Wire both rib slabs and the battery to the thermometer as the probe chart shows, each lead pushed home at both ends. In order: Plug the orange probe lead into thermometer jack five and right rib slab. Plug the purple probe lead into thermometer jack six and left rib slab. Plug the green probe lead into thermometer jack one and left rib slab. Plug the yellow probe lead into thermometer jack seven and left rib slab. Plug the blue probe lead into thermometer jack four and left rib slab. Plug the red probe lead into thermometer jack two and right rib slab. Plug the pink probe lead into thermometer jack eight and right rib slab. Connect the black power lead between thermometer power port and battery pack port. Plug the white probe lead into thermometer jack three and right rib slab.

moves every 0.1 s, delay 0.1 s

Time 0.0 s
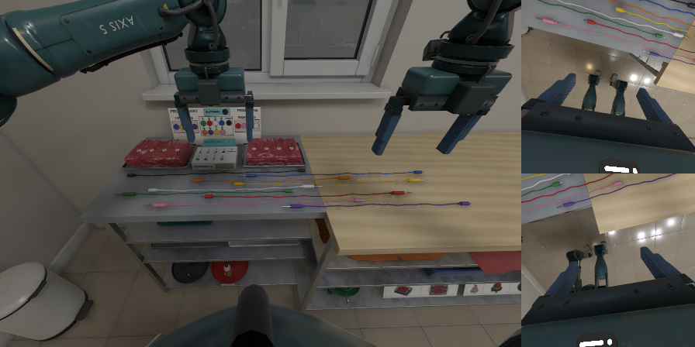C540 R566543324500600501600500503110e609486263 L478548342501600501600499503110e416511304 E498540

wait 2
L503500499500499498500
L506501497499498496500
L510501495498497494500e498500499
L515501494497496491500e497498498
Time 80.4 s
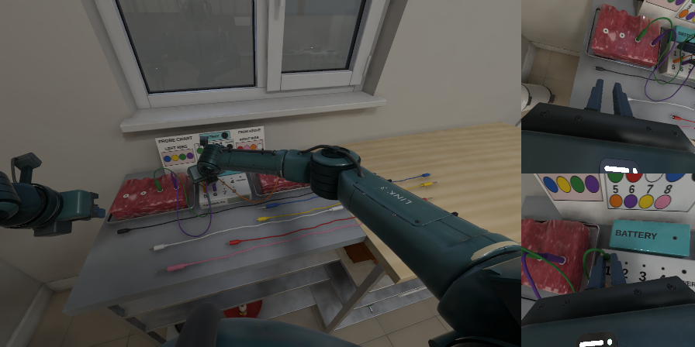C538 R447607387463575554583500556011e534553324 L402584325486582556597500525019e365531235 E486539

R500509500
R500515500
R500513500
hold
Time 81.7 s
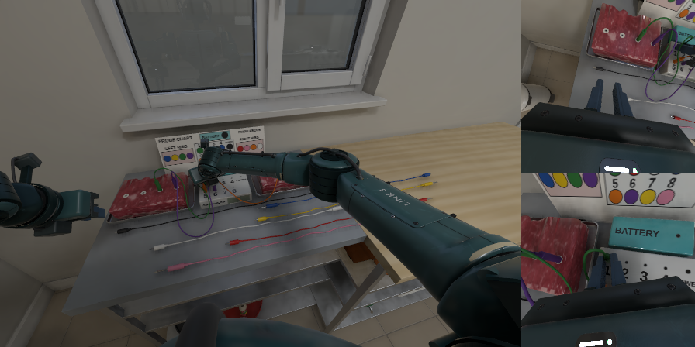C538 R447609387463576554583500556011e533554323 L402584325486582556597500525019e365531235 E486539

hold
R500499500500500500514
R500499500500500500508
hold
hold
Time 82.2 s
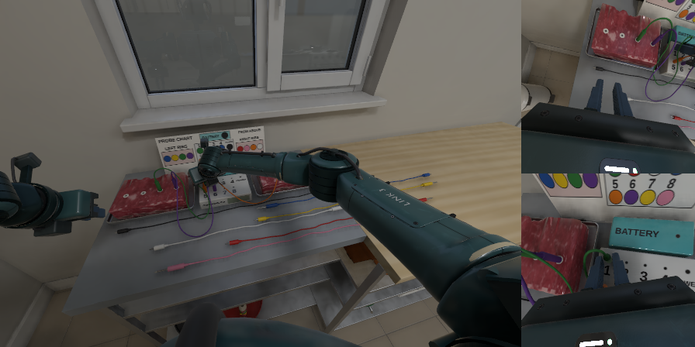C538 R447609387463576554583500556019e533554324 L402584325486582556597500525019e365531235 E486539

hold
hold
R503495497e507494502 L506501501495504503500
R505489492e511489505 L513503503490509506500
R509480488 L519504505486514508500
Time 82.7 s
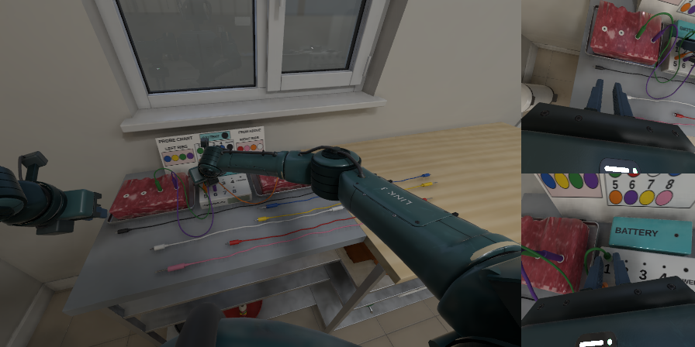C538 R448607385463576554583500556019e536552325 L405585326486585551598506518019e367529240 E486539

R513473484 L521505505483517510500
R521470482499498497500 L523504505481519512500
R530473484497495493500 L525504505480520512500
R541480488495492488500 L525504506480520512500e527485545
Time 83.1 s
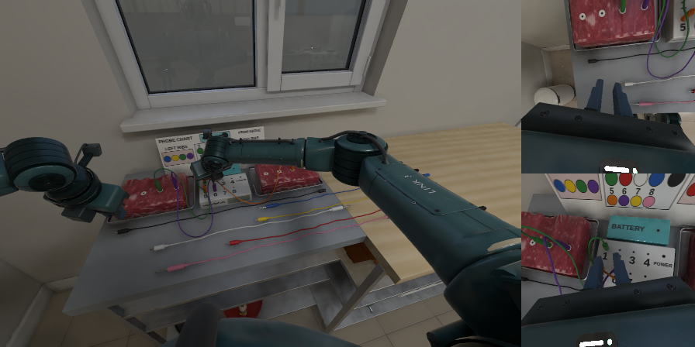C538 R457596378465578552581497559019e548545328 L415587328482594530596523487019e374524258 E486539

R551489492493489484500 L524504506480520512500
R557496496492487480500e530482500 L523503506480519512500
R562500498491485478500e528483499 L524503506480519512500
R564501499491484477500e525485497 L526503508480520512500e522496523
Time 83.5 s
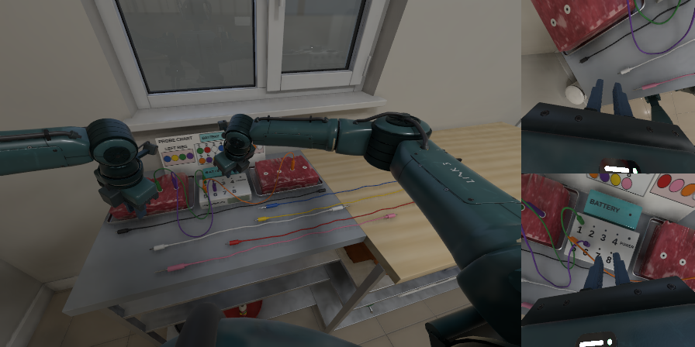C538 R481593375481591538566483573019e562537328 L426588331470595508582530451019e389520277 E486539

R564502500491484477500e522488497 L528503509480520512500e547501538
R564501500491485477500 L530503511479519513500e554501537
R566500500491485477500 L533503512480519512500
R565499500491485477500 L534503512480520512500
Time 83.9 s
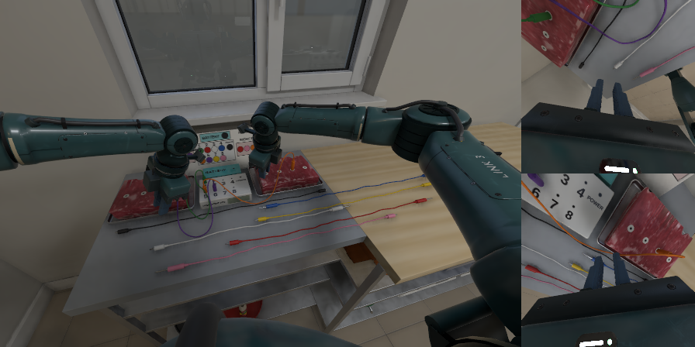C538 R509593375506597524540475588019e571533326 L439590335453588490558522422019e411521292 E486539

R564499500491486478500 L533502512480520512500
R565499501492487480500e519492494 L531502512482518511500e564507516
R564499501493488482500e521492492 L527502511485516509500e557505509
R564498501494489483500e523496491 L521500509489513507500
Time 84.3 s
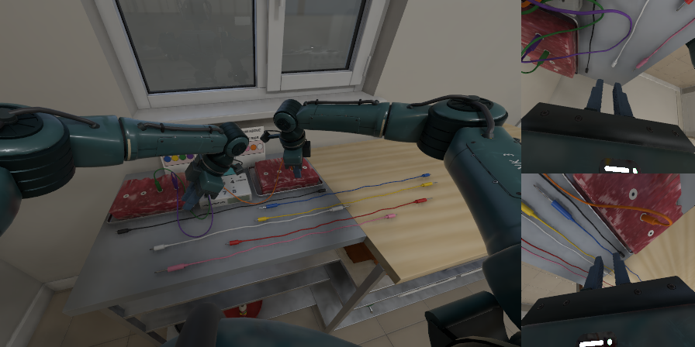C538 R537593375530594517515478596019e580530323 L452590340436575483532506406019e437525299 E486539

R564498502494489483500e523497490 L513501505493508505500
R563498502494490483500e521496490 L506500503497504502500
R562498502494490484500e521497489
R562498502494489484500e521497488 L500500500500500500500
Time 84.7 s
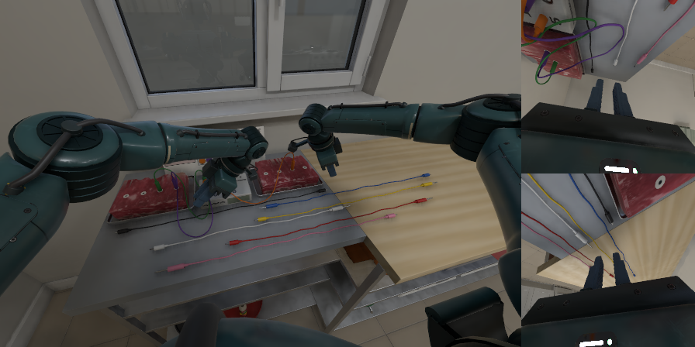C538 R564592376550585515495486599019e590528318 L456591341432571483525500403019e444528300 E486539

R562497502494490484500
R556497502494491485500
R548498502495492487500
R535499501497494491500
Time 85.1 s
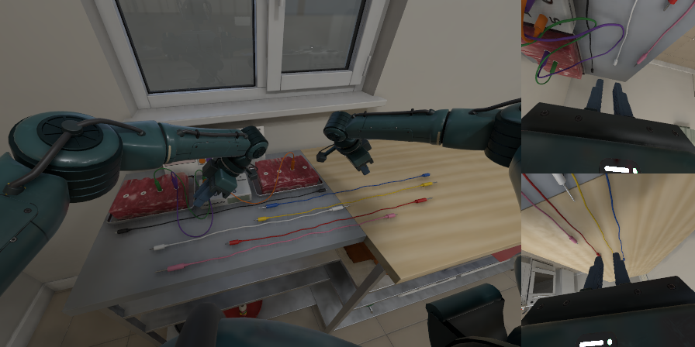C538 R589591377565574516479497598019e598528313 L456590341432571482525500403019e444528300 E486539

R522499501498496494500
R511499501
hold
hold
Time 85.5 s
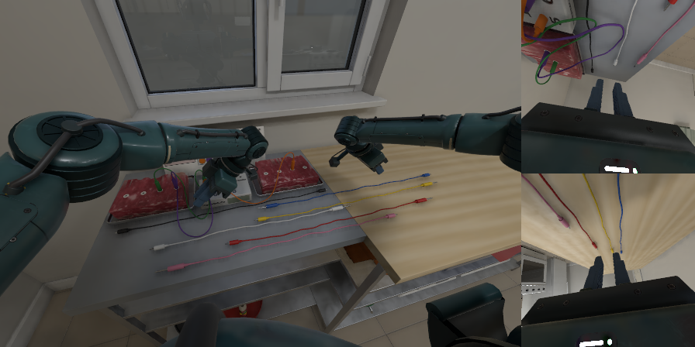C538 R595591377569571517475500597019e601529311 L456590341432571482525500403019e444528300 E486539

hold
B500499500
B500495500
B500491500
B500486500
B500481500
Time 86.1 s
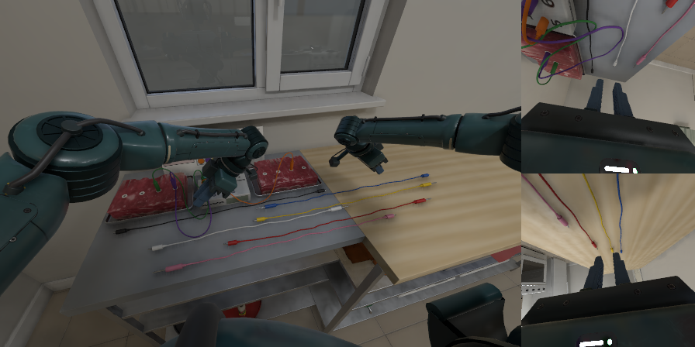C538 R595591377569571517475500597019e601528311 L456590341432571482525500403019e445528300 E486539

B499477500
B499473500
B499470500
B500468500
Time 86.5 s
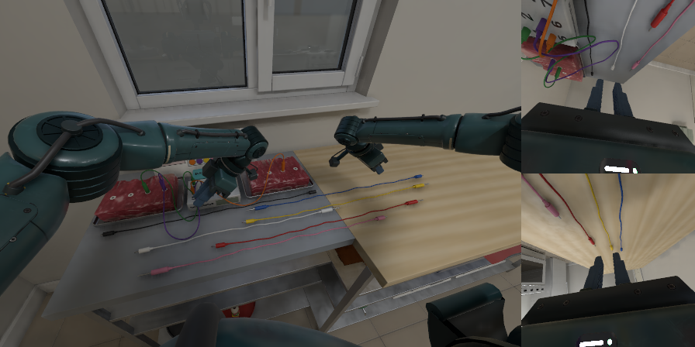C538 R595591377569571517475500597019e602528312 L456590342432571482525500403019e446528300 E486539

B500465500
B500464500
B499463500
B499463500
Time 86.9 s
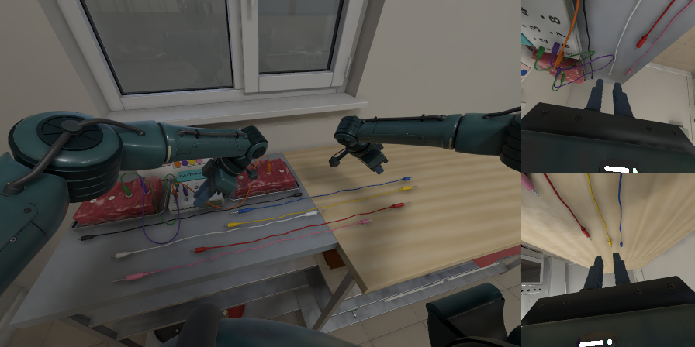C538 R595591377568571517475500597019e602528312 L456590341432571482525500403019e446528300 E486539

B499463500
B500465500
B500467500
B499469500
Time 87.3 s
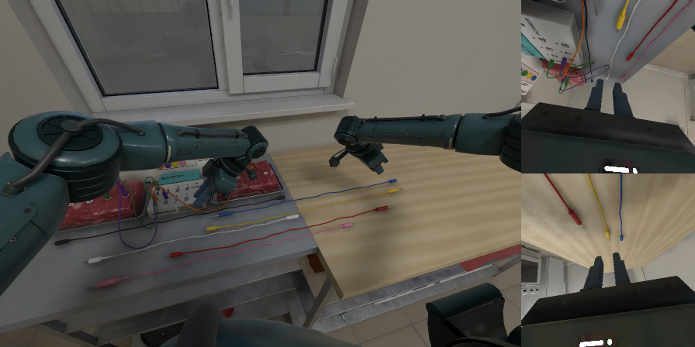C538 R595591377568571517475500597019e602529312 L456590341432571482525500403019e446528300 E486539

B499472500
L500500500 B500476500
B500479500
B500483501
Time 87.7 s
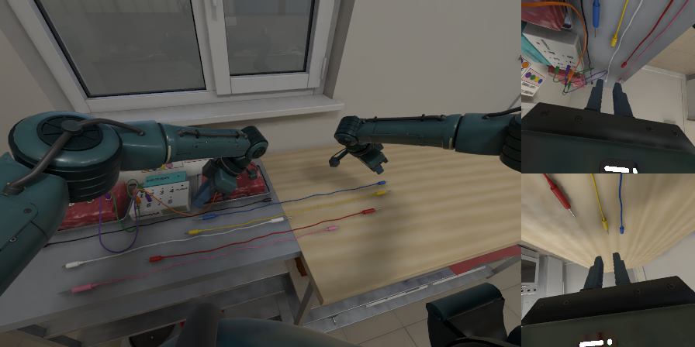C538 R595591377568571517475500597019e601529311 L456590342432571482525500403019e445528300 E486539

B500488501
B500494500
hold
hold
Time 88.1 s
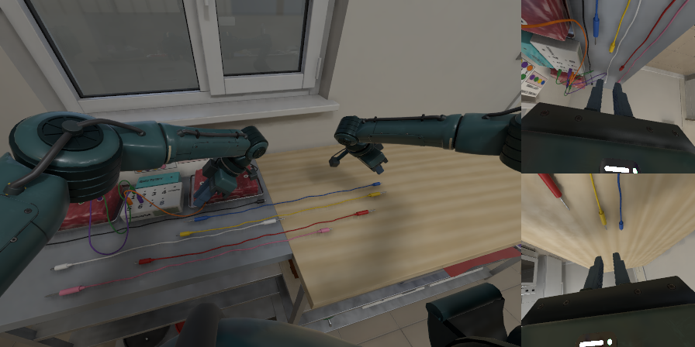C538 R595591377568571517475500597019e600528311 L456591342432571482525500403019e444528300 E486539

hold
hold
R500515500 L500515500
R499529500 L500530500
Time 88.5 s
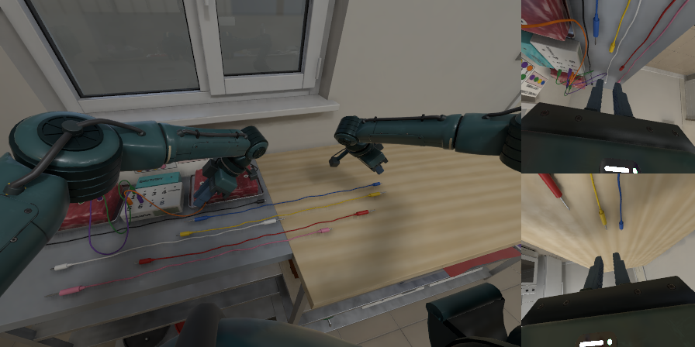C538 R595591377568571517475500597019e600529312 L456591342432571482525500403019e445529300 E486539

R499535500 L499536500
R499534500 L499535500
R499533499 L500535499
R499532499 L500534500
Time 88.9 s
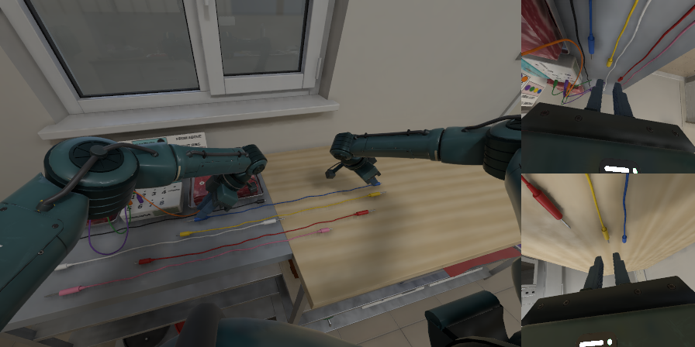C538 R594606377569571517475500597019e597536314 L455606341431571482525500403019e447540300 E486539

R500520500 L500521500e506513499
R500506500 Le503502500
hold
L500500500
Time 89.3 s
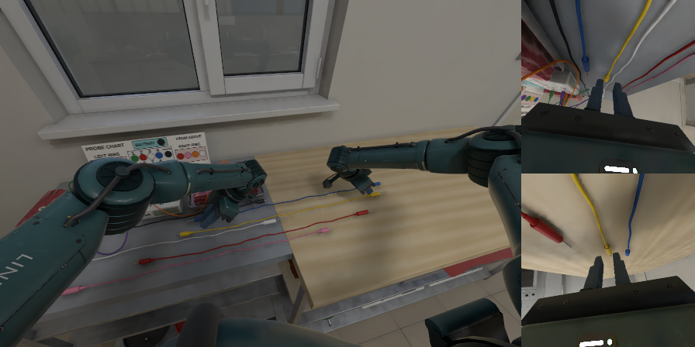C538 R594613377569571517475500597019e596538315 L455614341431571482525500403019e449543300 E486539

R500500500
hold
hold
R507502502 L491502498
R515505504e502500499 L482505496500501500500
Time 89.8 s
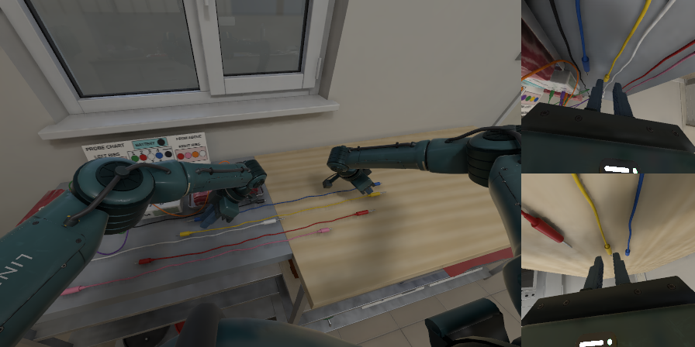C538 R594613377568571517475500597019e596539315 L455614341432571482525500403019e447543300 E486539

R520508504e503500498 L476507494500502500500
R522510505 L474509494500503500500
R519512504 L477511495
R514511504500500500495 L483512497500501500495
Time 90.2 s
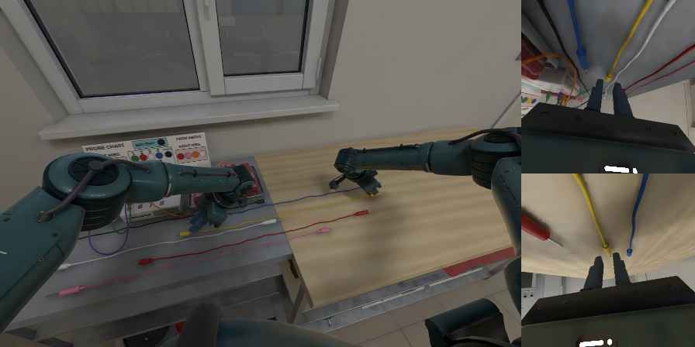C538 R603617379569571517476500597019e598540314 L445617339431571485522500402019e437542300 E486539

R508510502 L490511499
R503509501 L496509501
R500508500 L498507502
R499506500 L500506502
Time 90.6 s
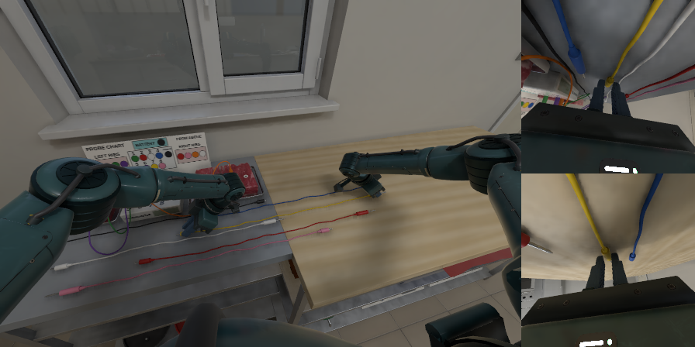C538 R606621380569571517476500597014e597542314 L441622339431571485521500402014e436544300 E486539

R500503500 L500504501
R500504500 L500503500
L500504500
hold
hold
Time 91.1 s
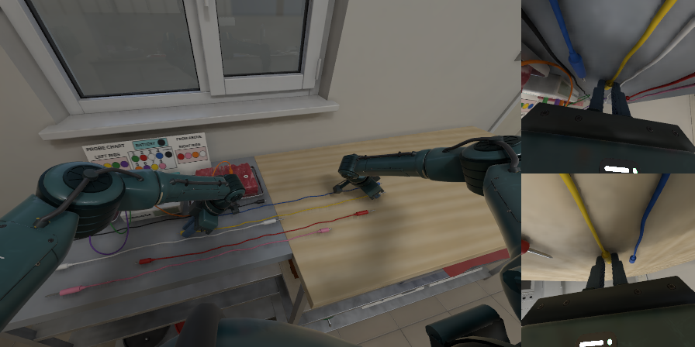C538 R606622380569570517476500597014e596543315 L441623339430570485521500402014e437545300 E486539

R500503500 L500502500
R500501500500500501486 L500501500500500499486
hold
hold
R500501500499500500500
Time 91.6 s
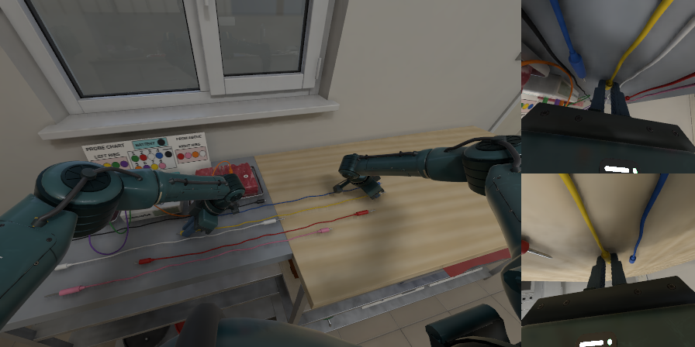C538 R606622380568571518476499597011e597542314 L441623339431571485521500402011e436545300 E486539

hold
hold
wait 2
R500500500 L501500500
R500496499 L501495499e501493501
